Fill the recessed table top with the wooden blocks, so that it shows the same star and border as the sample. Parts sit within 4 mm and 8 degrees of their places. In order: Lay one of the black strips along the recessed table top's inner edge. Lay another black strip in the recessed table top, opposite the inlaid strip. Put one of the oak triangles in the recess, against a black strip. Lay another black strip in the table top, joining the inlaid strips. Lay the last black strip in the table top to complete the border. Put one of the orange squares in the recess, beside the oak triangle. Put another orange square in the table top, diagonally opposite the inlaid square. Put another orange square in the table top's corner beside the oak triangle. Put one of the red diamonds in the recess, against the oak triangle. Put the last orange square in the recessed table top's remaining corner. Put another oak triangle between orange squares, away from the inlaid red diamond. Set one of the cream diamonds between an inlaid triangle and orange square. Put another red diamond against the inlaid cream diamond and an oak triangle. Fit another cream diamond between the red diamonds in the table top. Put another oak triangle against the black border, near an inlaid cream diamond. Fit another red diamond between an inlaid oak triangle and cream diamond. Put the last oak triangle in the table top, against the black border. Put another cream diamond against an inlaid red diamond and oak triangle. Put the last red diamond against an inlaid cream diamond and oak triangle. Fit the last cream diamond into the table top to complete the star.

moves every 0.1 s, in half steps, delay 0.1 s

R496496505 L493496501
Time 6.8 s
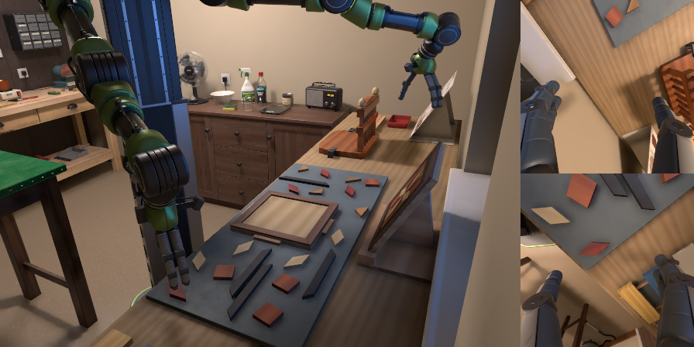C523 R447614406500600500546500411126t500425646i512574647m488574647e410527458 L630573563500600500454500589126t500575645i512426647m488426647e556490561

hold
hold
hold
hold
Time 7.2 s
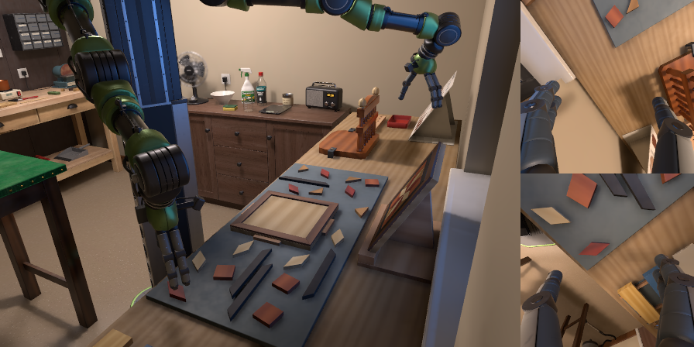C523 R447613406500600500546500411126t500425646i512574647m488574647e411527458 L630573563500600500454500589126t500575645i512426647m488426647e556491562

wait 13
R494498504t500501500i500499500m500499500 Lt500499500i500501500m500501500
R491498501498504499500t500509500i500491500m500491500 L495498502499500497500t500491500i500509500m500509500
R485498494496508500500t500512500i500488500m500488500 L498498499500500496500t500488500i500512500m500512500
R479500482491514501500t500511500i500489500m500489500 L506498496498500490500t500489500i500511500m500511500
R471502472486522503500t500510499i500490499m500490499 L513500490497498488500t500489500i500511500m500511500
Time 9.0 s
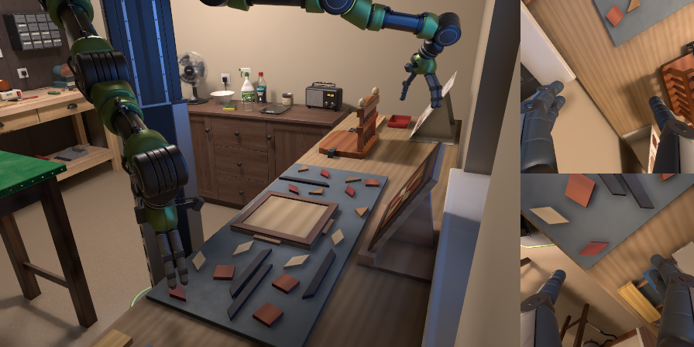C523 R447614405500600499545500410116t500433646i512566647m488566647e410527458 L630574563500600500454500589117t500568646i512434647m488434647e556491562

R464504463481528503500t500511500i500489500m500489500 L520502485496496483500t500489500i500511500m500511500
R455504457480534502500t500511500i500489500m500489500 L525504478495496481500t500489500i500511500m500511500
R452502453478538501500t500512500i500488500m500488500 L527502472494494478500t500489500i500511500m500511500
R450502455477540503500t500511497i500489496m500489496 L527502468494492478500t500489498i500511497m500511497
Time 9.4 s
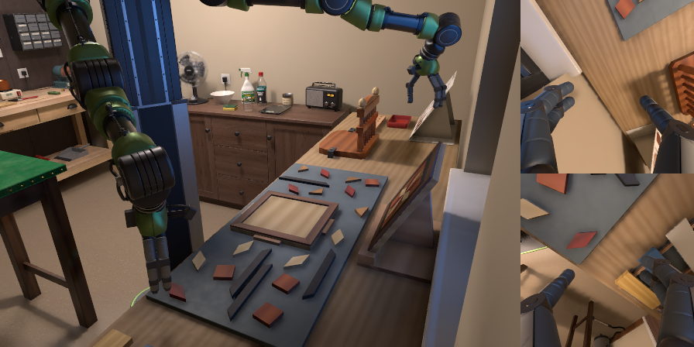C523 R442614399497599490531492405090t500446646i512553647m488553647e406532459 L635574560509600498453506588090t500554646i512447647m488447647e556492561

R447500456477540503500t500511493i500489492m500489492 L524502465492490477500t500489494i500511493m500511493
R446500459480540502500t500512487i500487486m500487486 L521504461492490477500t500488488i500512487m500512487
R445500461480540502500t500512486i500488487m500488487 L521502457491488476500t500488485i500512486m500512486
R444500463482542501500t500511490i500489491m500489491 L518502458492488477500t500489489i500511490m500511490
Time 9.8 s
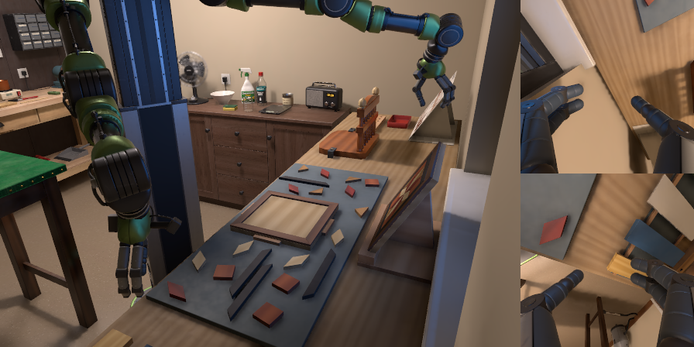C523 R434615391492597479509480402060t500460639i512537639m488537639e400537460 L640575554521598495450515585062t500540640i512462640m488462640e556492559

R443498467482542501500t500511495i500490496m500490496 L513500469494492484500t500489494i500511495m500511495
R445498472482540501500t500510499i500490499m500490499 Lt500490498i500510499m500510499
R460498483487528501500t500509500 L497498497t500488500i500511500m500511500
Rt500505498i500497499m500497499 Lt500495498i500503499m500503499
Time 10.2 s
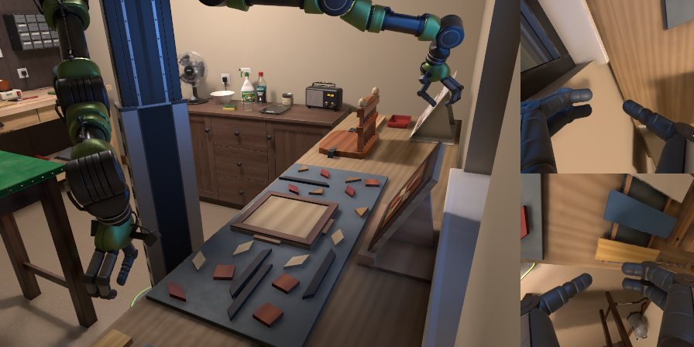C523 R426615385486595473489471405037t500472630i512526631m488526631e395541462 L644576548531595493447523582038t500528630i512473631m488473631e555492557

Rt500503500i500497500m500497500 Lt500498500i500502500m500502500
Rt500504498i500497499m500497499 Lt500497499i500502499m500502499
Rt500509496i500493498m500493498 Lt500491497i500507498m500507498
Rt500501500i500499500m500499500 Lt500499500i500501500m500501500
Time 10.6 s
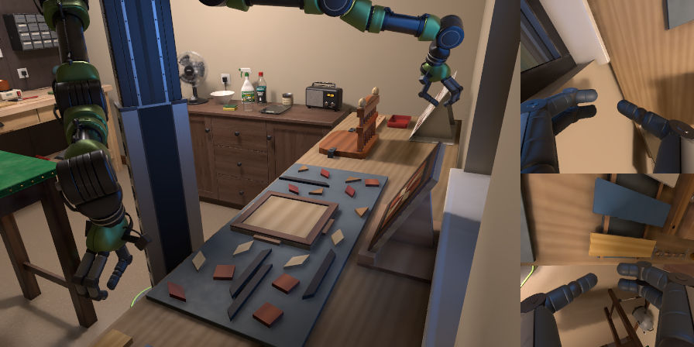C523 R422615383483594470480467408024t500479629i512520630m488520630e394543463 L644576548531595493447523582025t500521629i512480630m488480630e555492556

R496498500t500505498i500496499m500496499 Lt500495498i500505499m500505499
Rt500497502i500501501m500501501 Lt500503502i500499501m500499501
R495496502t500498502i500500501m500500501
R493496501
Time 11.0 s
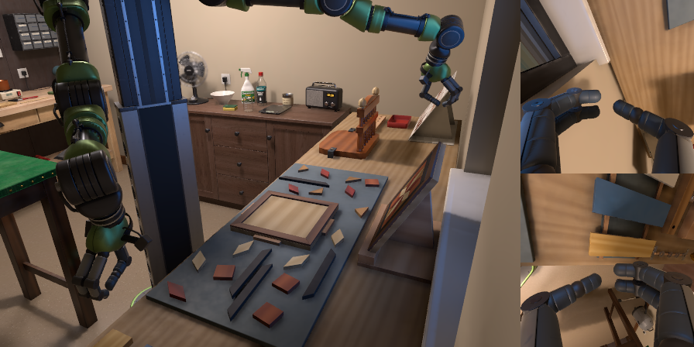C523 R422615383483594470480467408015t500484627i512516629m488516629e394543462 L644576548531595493447523582014t500516627i512484629m488484629e555492556

Lt500501501i500499501m500499501
hold
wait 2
L493500501501498498500
R497498503 L493506501499496497500
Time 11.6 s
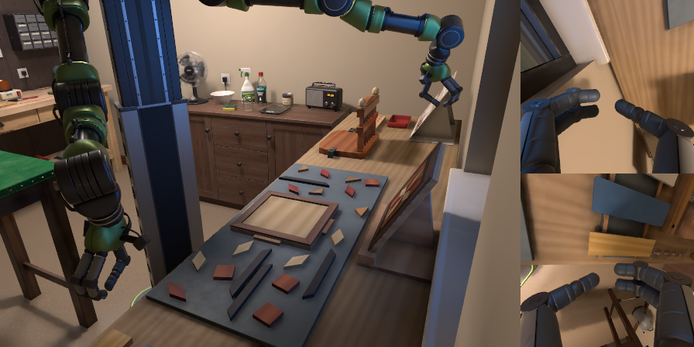C523 R422615383483594470480467408018t500482629i512517630m488517630e393543463 L644576548531595493447523582019t500518629i512482631m488482631e555492556

L492516499499494497500
L490524498499492497500e486570498
L486534498500488496500e479594498
L478540499500486496500e470606498
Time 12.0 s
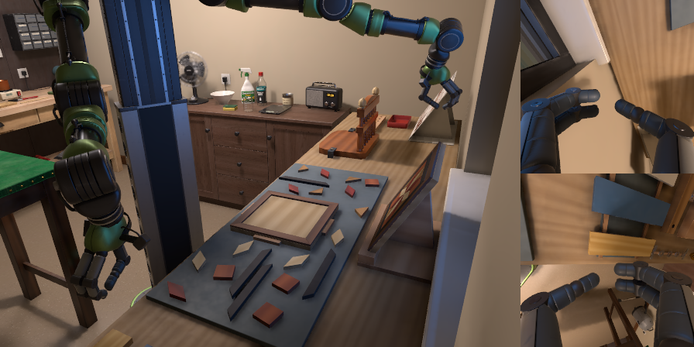C523 R422615383483594470480467408018t500482629i512517630m488517630e393543463 L644579548532594494445524580019t500518629i512482631m488482631e554497556

L470544500500486496500
L460544502500484496500
L454540502500484496500
L448536504500484496500
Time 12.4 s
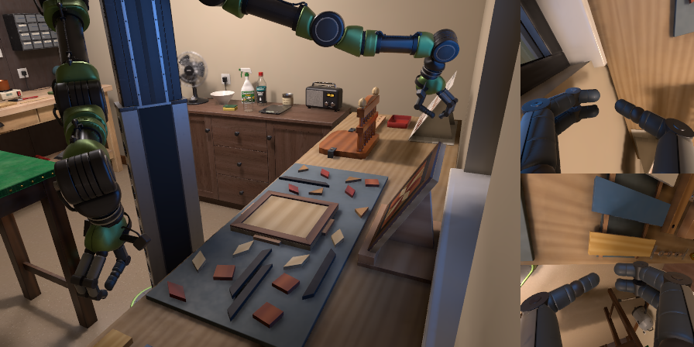C523 R422615383483594470480467408018t500482629i512517630m488517630e393543463 L641586548535594497439525575019t500518629i512482631m488482631e548515557

L447530506498486495500
L449524507498488495500
L456518505499490497500
L465512505
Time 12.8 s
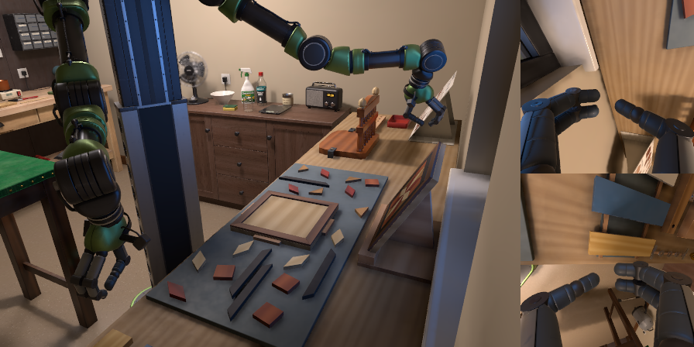C523 R422615383483594470480467408018t500482629i512517630m488517630e393543463 L633592548537593499434528569019t500518629i512482631m488482631e539532558

L477506503500496500500
hold
hold
hold
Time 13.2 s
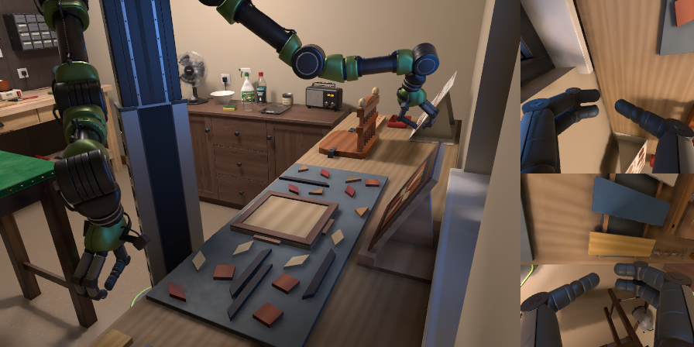C523 R422615383483594470480467408018t500482629i512517630m488517630e393543463 L629594549538593500432528567019t500518629i512482631m488482631e536537559

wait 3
L495494502
L494494504
hold
hold
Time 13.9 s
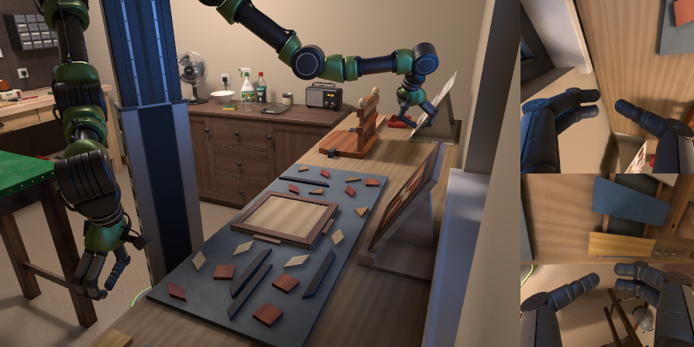C523 R422615383483594470480467408018t500482629i512517630m488517630e393543463 L628594549538593500432528567019t500518629i512482631m488482631e535537559

hold
L496498500
R493500501498504499500 L494500499499500497500
R486500498496508498500 L492502499
R474500495494516499500 L491504496498500495500
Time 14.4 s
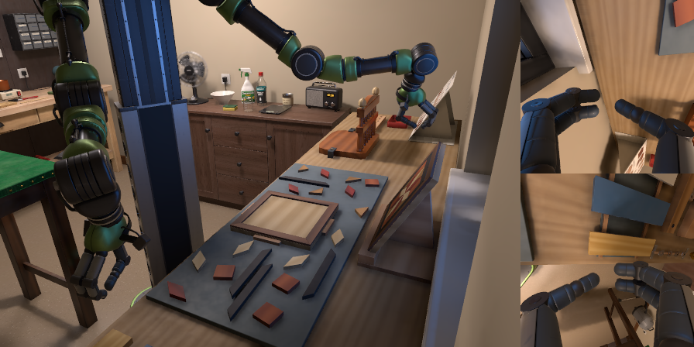C523 R421615383483594470479467408018t500482629i512517630m488517630e393543463 L628594549538592500432528567019t500518629i512482631m488482631e535538559

R465498491492524499500 L486508492497500492500
R454500491489532500500 L483512484496498489500
R447500491487536499500 L478516475494496489500
R442502493487540499500 L477516466492496488500
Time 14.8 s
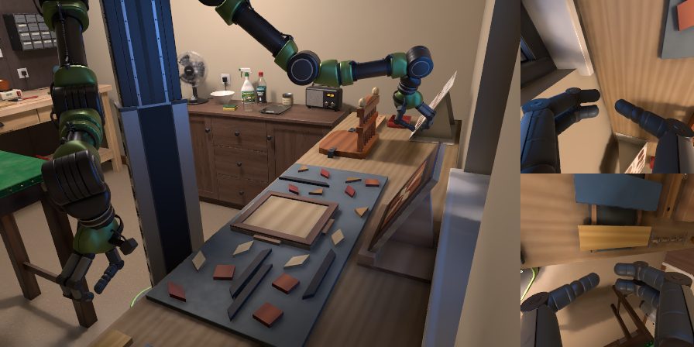C523 R416615382479592468467462414018t500482629i512517630m488517630e390545464 L626596547542591499433532566019t500518629i512482631m488482631e532542559

R441500494487540499500 L474516460492494488500
R442500497488542497500 L471514455491494485500
R442500499488542497500 L469514452488492486500
R443500502488542497500 L464514447488492486500
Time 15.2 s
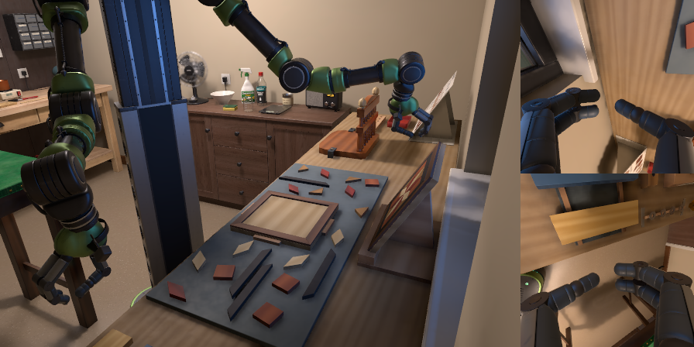C523 R407615381473590467450458425018t500482629i512517630m488517630e386550468 L623598541548588496433539563019t500518629i512482631m488482631e526547558

R443500506491542496500 L463514445487490486500
R442500508491542496500 L458512441486490487500
R443500510491542496500 L454512439485488489500
R445500511491542496500 L451512437483488488500
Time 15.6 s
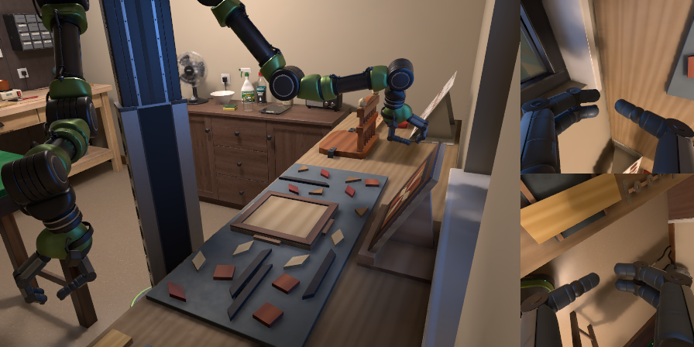C523 R397615381466589470430455444018t500482629i512517630m488517630e381554471 L617601531556583493433550555019t500518629i512482631m488482631e518553557

R447500517492542494500 L447512436482486490500
R449500517492542494500 L443512436482486490500
R449500522492542492500 L437512434482484492500
R451500523492540492500 L433512434479484493500
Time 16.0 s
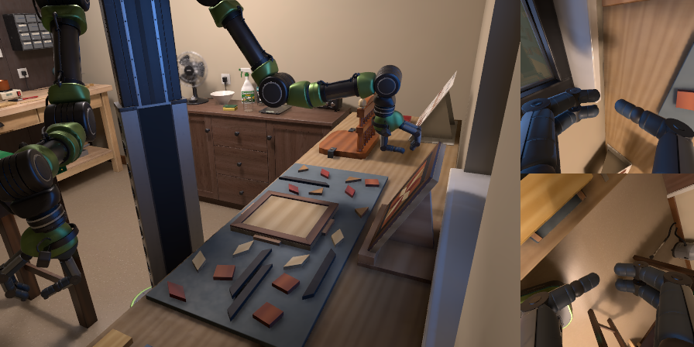C523 R388615384462589475418455465018t500482629i512517630m488517630e377558476 L608603520561579490432559544019t500518629i512482631m488482631e510558555

R452500525492540492500 L428510434478484495500
R456500527493542491500 L423510436477484497500
R455500529493542491500 L416512438478482499500
R458502532495542491500 L410514440477480503500
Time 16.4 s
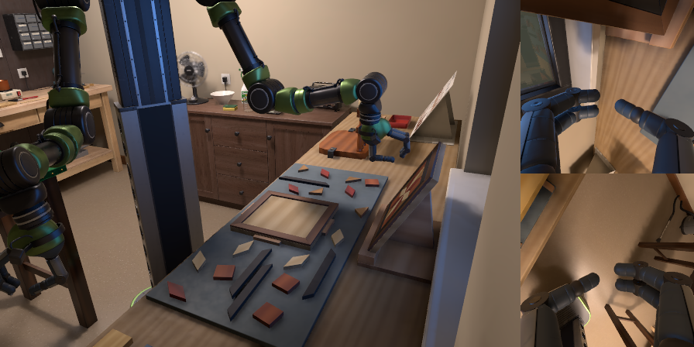C523 R381616388461590480410458488018t500482629i512517630m488517630e373561481 L597605508564575486430565530019t500518629i512482631m488482631e501562555

R460500533495540491500 L405514442478480506500
R463500534496540489500 L400512444477480508500
R465500537494540489500 L395512446479480508500
R465500537495542487500 L388514452478478510500
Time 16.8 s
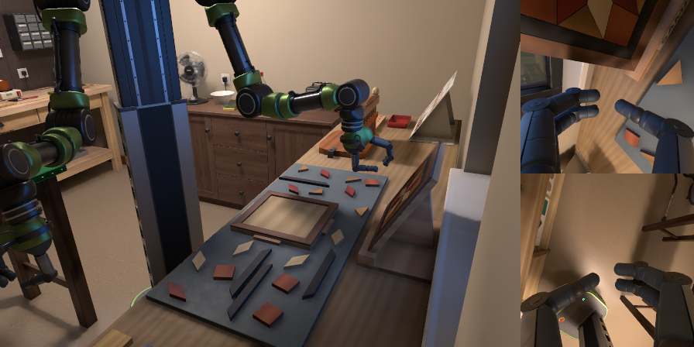C523 R374616393462592487407463510018t500482629i512517630m488517630e370564487 L581608498564575485426566513019t500518629i512482631m488482631e492566557

R468500539495542487500 L384514457479478513500
R470500539497540488500 L378514461480478517500
R472498540497540488500 L373514465481478520500
R473498543497540486500 L367514469482478523500
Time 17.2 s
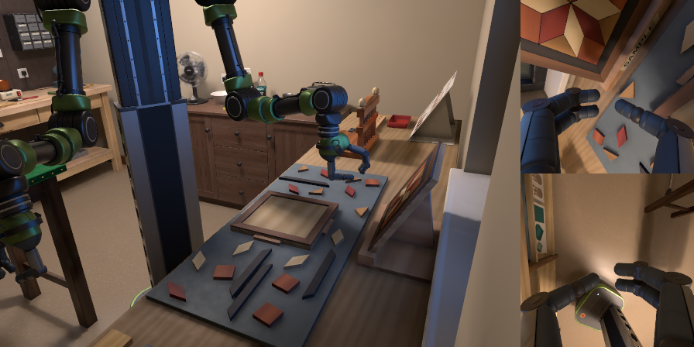C523 R369616399467594493410471533018t500482629i512517630m488517630e368567494 L561610491560578484421561496019t500518629i512482631m488482631e482569560

R477496543496540485500 L362514476484478526500
R479496543496540485500 L357512482486476529500
R481496544496538483500 L352512489489476530500
R484494543496538483500 L347510497492476534500
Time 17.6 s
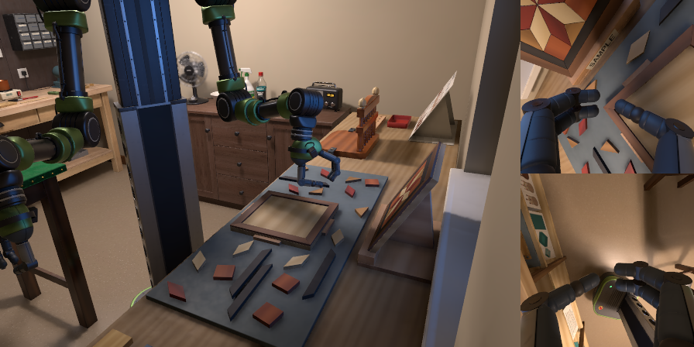C523 R366616406474597498418479554018t500482629i512517630m488517630e366570502 L538613486551585485415548479019t500518629i512482631m488482631e474571565

R486494544496538483500 L342508504493478536500
R488492543496538483500 L338506513497478538500
R488490543497538481500 L335502520500478541500
R491488542497538481500 L332498530505480544500
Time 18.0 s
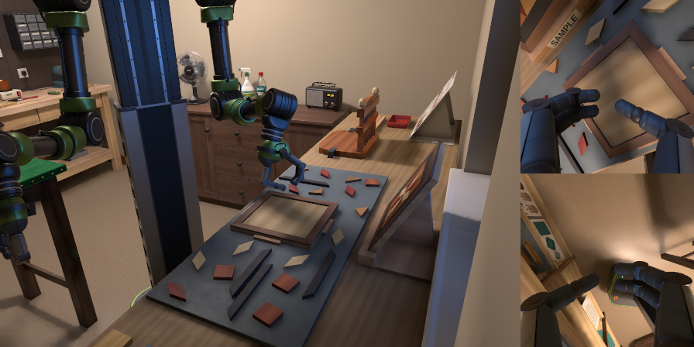C523 R363615413484599500431488571018t500482629i512517630m488517630e365571510 L511614487535593488411529466019t500518629i512482631m488482631e467573573

R493488543497536481500 L332494537507480544500
R494488539497534481500 L342490543510482541500
R496488535496530483500 L358488546511484540500
R497490527497522488500 L394488539511488531500
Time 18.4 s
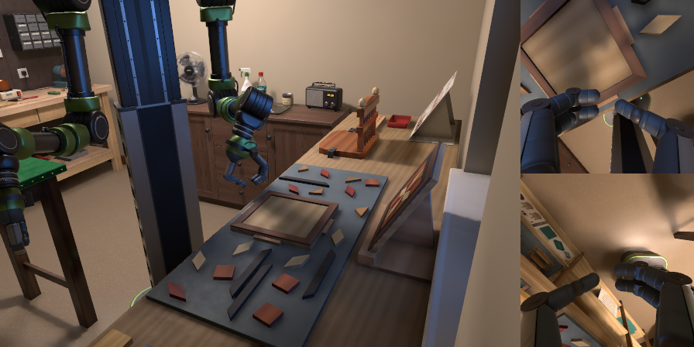C523 R362613420495600501446497584018t500482629i512517630m488517630e365572518 L483614493513599495410510457019t500518629i512483631m488483631e462572582

R498492519499516493500 L426490529508492523500
R500494511500508496500 L460494518505496513500
hold
hold
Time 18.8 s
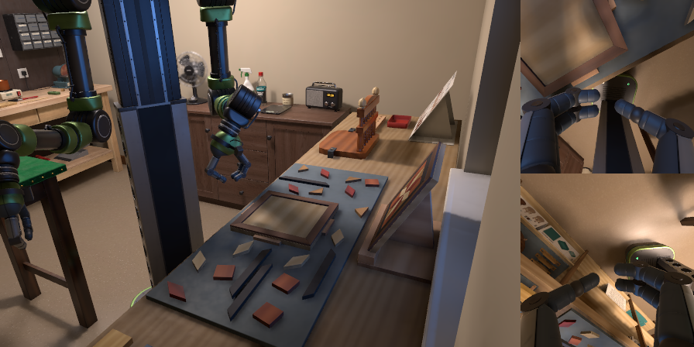C523 R362612423500600500453500588018t500482629i512517630m488517630e366573522 L471612497501600500412501453019t500518629i512482631m488483631e461572587

hold
hold
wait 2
R503500503 L503500503
R505500504
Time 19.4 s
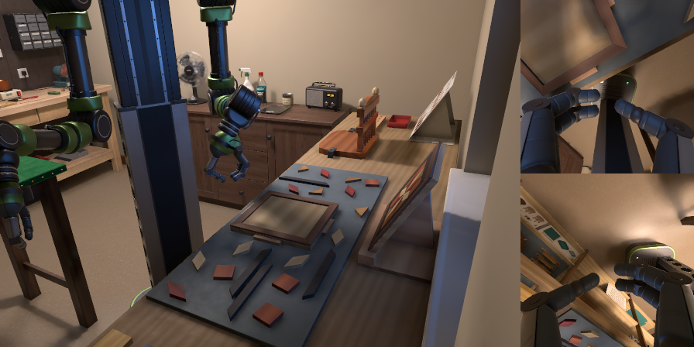C523 R362612423500600500453500589018t500482629i512517630m488517630e366573522 L471612498501600500412501453019t500518629i512483631m488483631e461572587

L503502503
hold
L501500503
hold
hold
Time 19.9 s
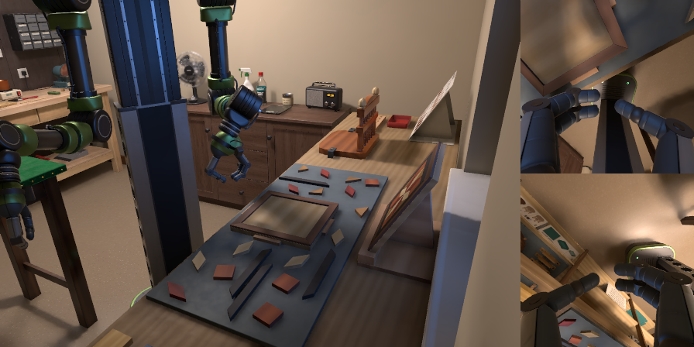C523 R363612423500600500453500588018t500482629i512517630m488517630e366573522 L471612498501600500412501453019t500518629i512482631m488483631e461572587

B500500502
B502503509
B505507521
B508512535
B510516548
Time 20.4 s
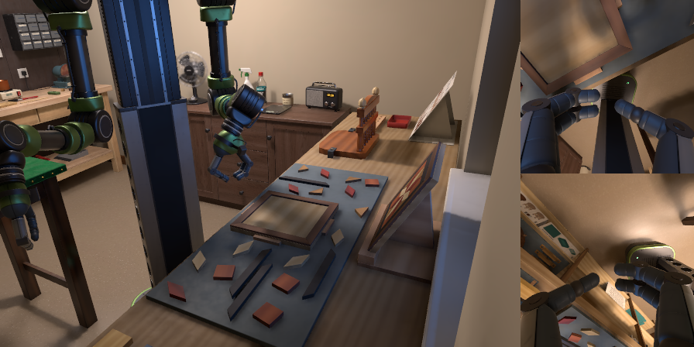C523 R366612422501600500452500588018t500482629i512517630m488517630e369573521 L473612499501600500413501451019t500518629i512483631m488483631e462572588

B513519557
B514522565
B515524571
B515525573
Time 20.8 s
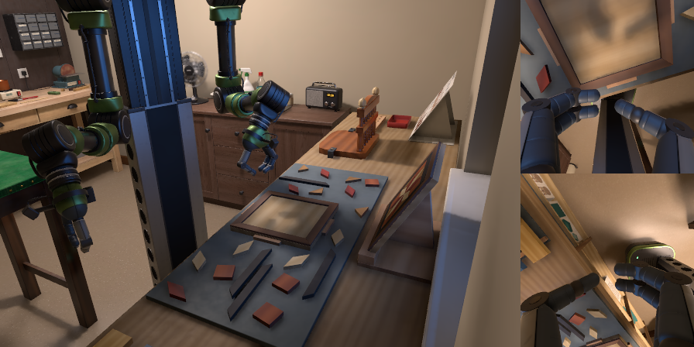C523 R404612417500600500437500577018t500482629i512517630m488517630e387573515 L495612511501600500423501436019t500518629i512483631m488483631e468572597

B515524573
B514523571
B514522565
B512519557
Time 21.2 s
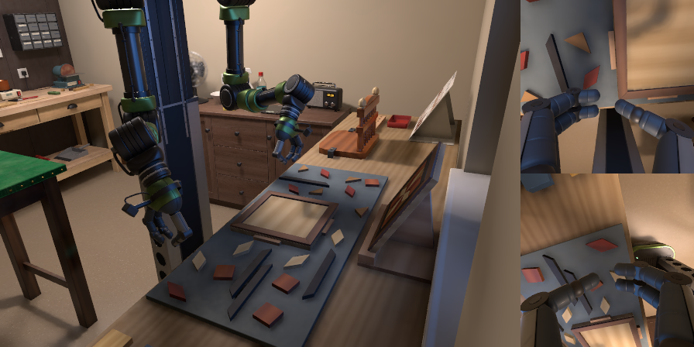C523 R451612420500600500421500561018t500482629i512517630m488517630e412573512 L519613533500600500439500421019t500518629i512482631m488483631e472572610

B510515547
B508511536
B505507523
hold
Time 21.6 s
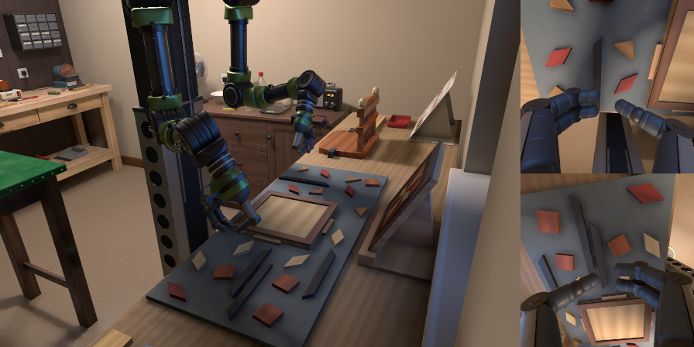C523 R479612427500600500413500550018t500482629i512517630m488517630e429573513 L531613548500600500451500413019t500518629i512482631m488483631e474572619

hold
hold
hold
hold
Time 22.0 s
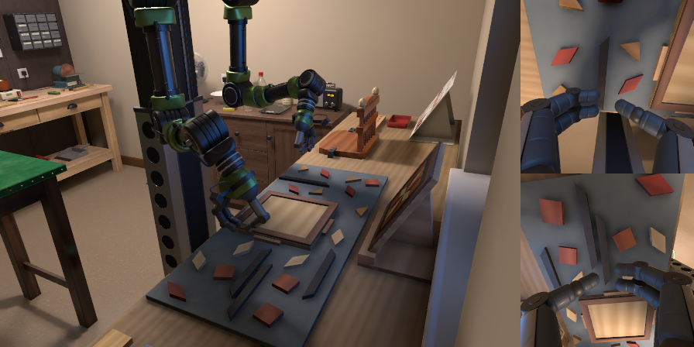C523 R483612429500600500412500548018t500482629i512517630m488517630e431573513 L532612551501600500453501412019t500518629i512483631m488483631e474572620

hold
hold
hold
hold
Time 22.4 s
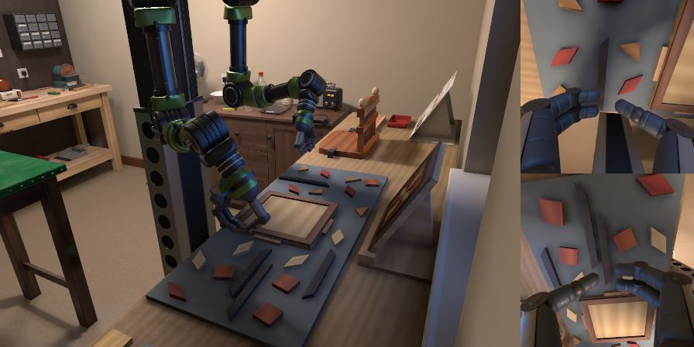C523 R484612428500600500412500548018t500482629i512517630m488517630e431573513 L532613551500600500453500412019t500518629i512482631m488483631e474572619

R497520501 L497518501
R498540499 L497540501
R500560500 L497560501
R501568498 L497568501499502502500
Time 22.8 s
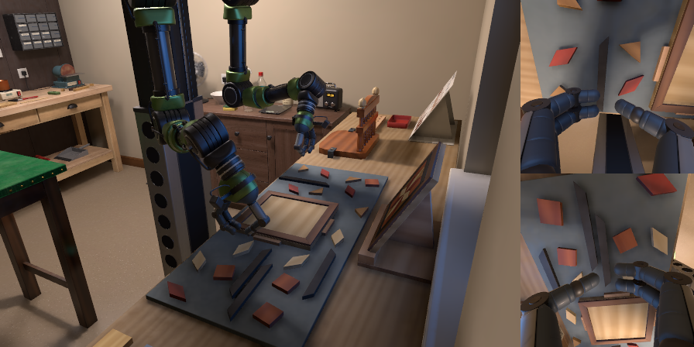C523 R484614428500600500412500548018t500482629i512517630m488517630e431573513 L532614551500600500453501412019t500518629i512482631m488483631e474572620

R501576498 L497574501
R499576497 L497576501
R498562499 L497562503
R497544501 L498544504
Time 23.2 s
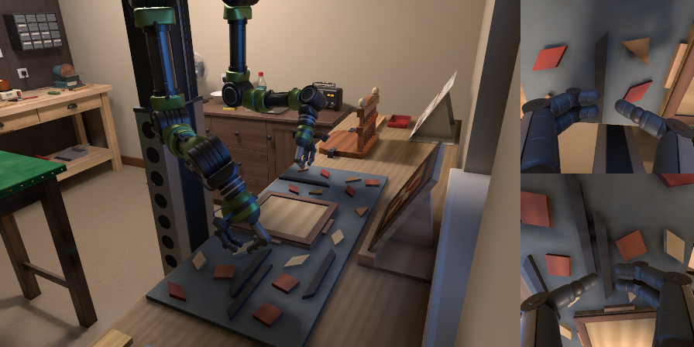C523 R484627428500600501412500548018t500482629i512517630m488517630e430573513 L532627551499600500452500412019t500518629i512482631m488483631e473572620

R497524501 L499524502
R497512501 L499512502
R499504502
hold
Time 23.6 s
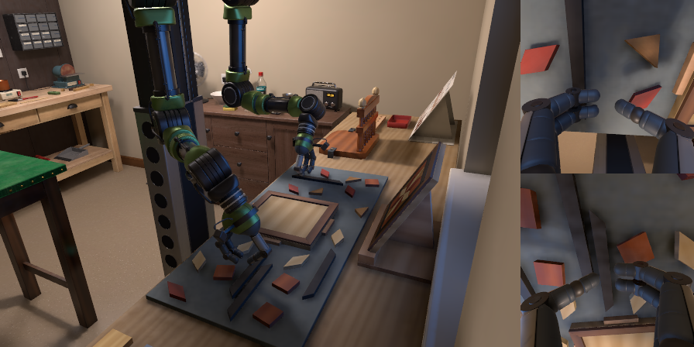C523 R484633428500600500412500548018t500482629i512517630m488517630e430573513 L532633551500600500452500412019t500518629i512483631m488483631e473572620

hold
hold
R499490502 L512492503499494497500
R500482504498500499500 L530484502499486497500t500503500i500497500m500497500
R502482505 L564484503498470499500
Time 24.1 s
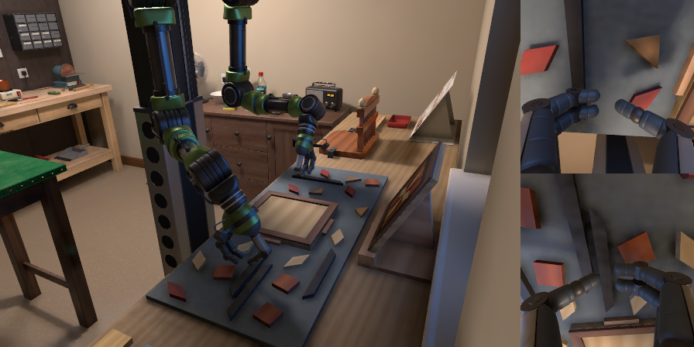C523 R484633428500600500412500548018t500482629i512517630m488517630e430573513 L532633551500600500453500412019t500518629i512483631m488483631e473572620

R503490508 L594490503500456500500t500503500
R506496507500498500500 L620496504500446500500
R506498507 L634498503500440500500
R505500509 L634498503500438500500
